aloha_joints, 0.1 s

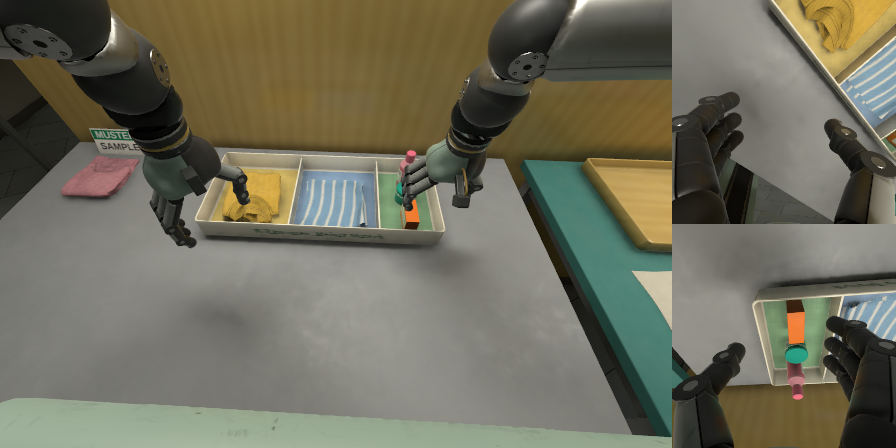R joints 125 36 -117 115 -71 12 77, 524 -172 155, 19 0 -98, 0 100 0, 84, tips 0 -51 145, 23 51 147, 0 51 147, -23 51 147. L joints 142 47 -120 132 -74 27 -58, 417 221 206, 8 0 -100, 66 -75 6, 88, tips 0 53 145, 23 -53 147, 0 -53 147, -23 -52 147. Torso joints 661. Base. Head 3 52. Camera 129 4 560, 61 3 -79, 5 -100 0
[2.479, 0.817, -2.091, 2.299, -1.296, 0.475, -1.018, 0.70, 0.000, 0.053, 0.145, 0.023, -0.053, 0.147, 0.000, -0.053, 0.147, -0.023, -0.052, 0.147, 2.188, 0.625, -2.037, 2.013, -1.235, 0.215, 1.341, 0.66, 0.000, -0.051, 0.145, 0.023, 0.051, 0.147, 0.000, 0.051, 0.147, -0.023, 0.051, 0.147, 0.661, 0.000, 0.000, 0.000, 0.051, 0.907]

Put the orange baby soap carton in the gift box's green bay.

[2.490, 0.831, -2.089, 2.312, -1.305, 0.491, -1.020, 0.86, 0.000, 0.064, 0.145, 0.023, -0.064, 0.147, 0.000, -0.064, 0.147, -0.023, -0.064, 0.147, 2.267, 0.672, -2.054, 2.067, -1.251, 0.289, 1.321, 0.84, 0.000, -0.065, 0.145, 0.023, 0.062, 0.147, 0.000, 0.062, 0.147, -0.023, 0.062, 0.147, 0.660, 0.000, 0.000, 0.000, 0.052, 0.907]
